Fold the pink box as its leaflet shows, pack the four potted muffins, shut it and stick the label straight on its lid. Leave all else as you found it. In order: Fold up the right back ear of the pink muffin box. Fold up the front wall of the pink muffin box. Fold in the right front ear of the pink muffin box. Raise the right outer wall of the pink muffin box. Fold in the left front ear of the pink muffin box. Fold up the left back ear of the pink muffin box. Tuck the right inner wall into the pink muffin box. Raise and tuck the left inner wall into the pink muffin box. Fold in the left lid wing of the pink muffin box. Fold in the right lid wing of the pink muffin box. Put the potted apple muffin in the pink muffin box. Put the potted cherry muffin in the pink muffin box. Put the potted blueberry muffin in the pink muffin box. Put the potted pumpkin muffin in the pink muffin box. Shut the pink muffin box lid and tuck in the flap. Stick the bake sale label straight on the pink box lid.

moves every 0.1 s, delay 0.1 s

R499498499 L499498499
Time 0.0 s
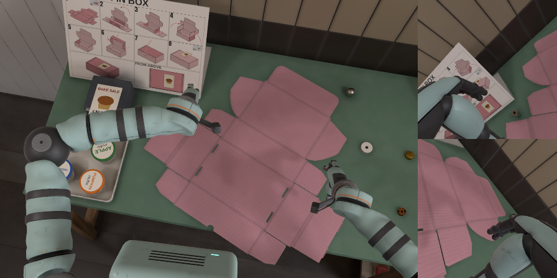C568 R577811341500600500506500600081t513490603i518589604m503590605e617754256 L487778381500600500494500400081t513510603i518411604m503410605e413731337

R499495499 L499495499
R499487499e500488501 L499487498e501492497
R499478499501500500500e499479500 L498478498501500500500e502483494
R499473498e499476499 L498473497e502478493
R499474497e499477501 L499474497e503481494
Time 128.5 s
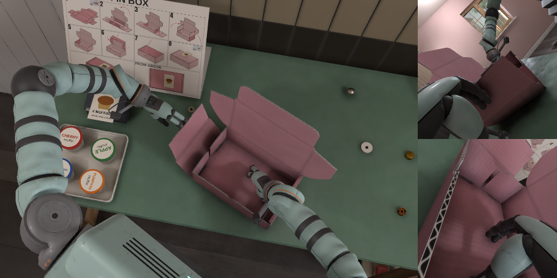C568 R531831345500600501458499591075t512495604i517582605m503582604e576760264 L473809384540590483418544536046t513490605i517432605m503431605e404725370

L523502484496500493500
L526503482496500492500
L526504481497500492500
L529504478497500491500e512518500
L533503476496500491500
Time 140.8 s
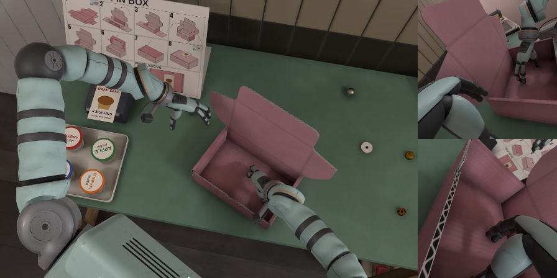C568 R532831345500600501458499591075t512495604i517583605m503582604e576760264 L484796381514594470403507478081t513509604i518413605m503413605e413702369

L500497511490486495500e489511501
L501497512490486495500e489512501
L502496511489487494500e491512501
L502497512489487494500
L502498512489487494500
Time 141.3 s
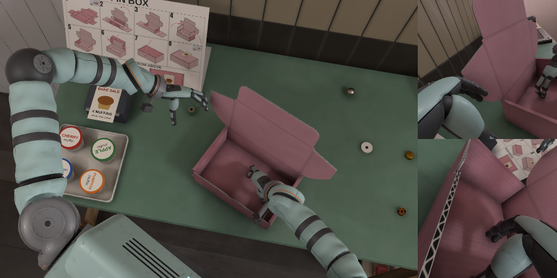C568 R532831345500600501458499591075t512495604i517583605m503582604e576760264 L484794386530585458411509454081t513509604i518413605m503413605e409707369

L503498512489487494500
L504498512489487494500
L505498512489487494500
L506498514489487494500
L507499516490487494500
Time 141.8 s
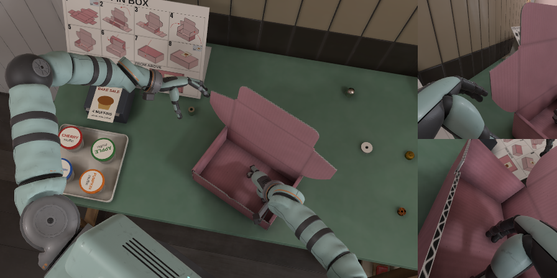C568 R532831345500600501458499591075t512495604i517583605m503582604e576760264 L487793394553569450428505430081t513509604i518413605m503413605e406714370

L511500520490487494500
L519501527492489495500
L526503534494492496500
L533506535496496499500
L538508529497498502500
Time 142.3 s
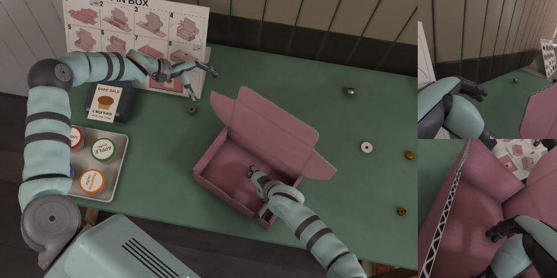C568 R532831345500600501458499591075t512495604i517583605m503582604e576760264 L496794408566557451441500419081t513509604i518413605m503413605e414720372

L540510506495499504500
L536511482493500506500
L514505473495501505500e503493500
L490499474498503502500e480489502
L483497475499505500500
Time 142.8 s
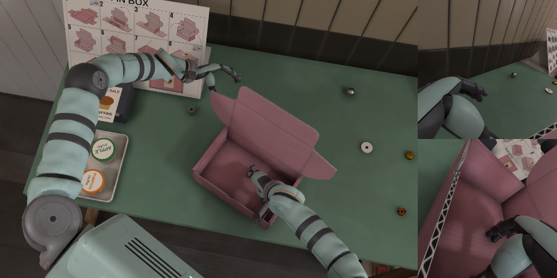C568 R532831345500600501458499591075t512495604i517583605m503582604e576760264 L508798404561557445440487421081t513508604i518413605m503413605e428724372

R501510496 L487500474500507499500
R501511496 L494502470500510499500
L501502467499512499500t500503499
L510500466498513499500t501504499
L519498468499513499500t502505498
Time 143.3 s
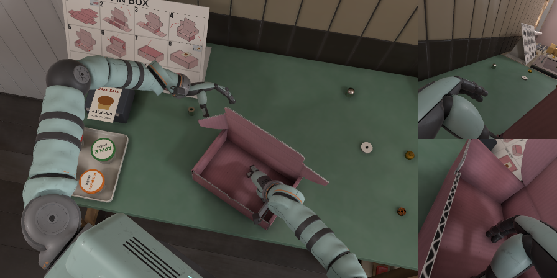C568 R531831345500600501458499591075t512495604i517583605m503582604e576760264 L506799387551554433426488434080t511506604i518413605m503413605e424722372

L528496473499512499500t503505498
L532495478499509500500
R502512496 L522497487t504503499
L509498496500501500500t505501500
L502499499t505498501
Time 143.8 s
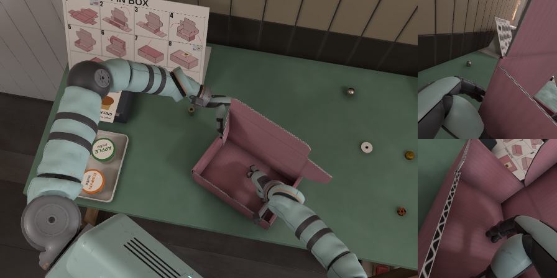C568 R531831345500600501458499591075t512495604i517583605m503582604e576760264 L517797378542553427418488445081t512512602i518413605m503413605e434722371

Lt504496501
Lt503494502
Lt503493502
Lt502493502
Lt502492502
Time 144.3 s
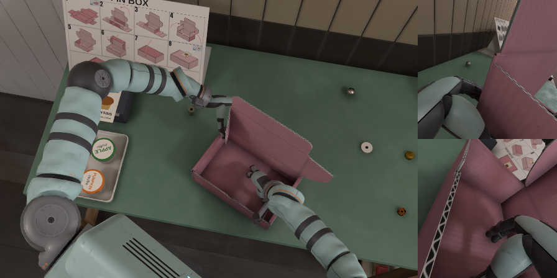C568 R531831345500600501458499591075t512495604i517583605m503582604e576760264 L517797378542553426418488445081t515507603i518413605m503413605e434722371

Lt501494501
Lt500496501
Lt499498500
Lt499500499
Lt499500499
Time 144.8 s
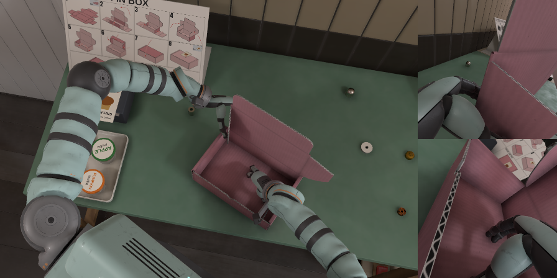C568 R531831345500600501458499591075t512495604i517583605m503582604e576760264 L517797378542553427418488444079t515505604i518413605m503413605e434722371

Lt498500499
Lt498499500
hold
hold
hold
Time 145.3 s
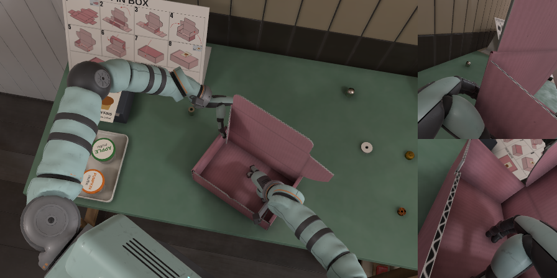C568 R531831345500600501458499591075t512495604i517583605m503582604e576760264 L517797378542553427418488444080t513506603i518413605m503413605e434722371

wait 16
L485499514500495500500
Rt501500500i500502500m500503501 L468499529501490501500
Rt501498500i500503500m500504501 L461498532501488501500t499499500
Rt500496500i500504500m500505501 L460497528502489502500t500502501
Rm500506501 L463496510507493505500t500504500
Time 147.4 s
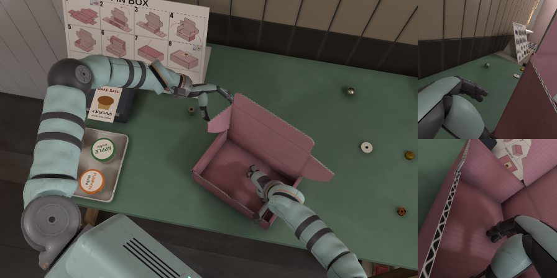C568 R531831345500600502458499591077t512494605i518586605m503582604e576760264 L501797391552556435428488432079t513505603i518413605m503413605e420720372

R502510496t501496499m500507501 L468494492512497508500t500504500
R503500495499498501500t501496499i500501500m500509502 L472492481514500510500t500502500
R505487494499496500500t501495499m500509502 L475492477514502511500
R506468495500494500500m500507501 L476492475515503510500
R507452495500493501500t500499500m500499500 L475492473515503510500
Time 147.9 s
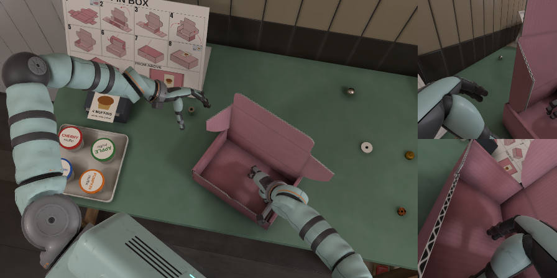C568 R534825343499600502454498589081t513490603i518587605m503591606e579755263 L485795383542578454431494428081t512509604i518413605m503413605e401709368

R509447492500493501500t500501500m500497499 L476493473515503510500
R512450488499495501500 L479495473514504510500
R522462480498501503500 L488497475513506509500
R533473473497508506500m500499500 L498500477513509508500
R539481468496513507500 L509503479512512507500
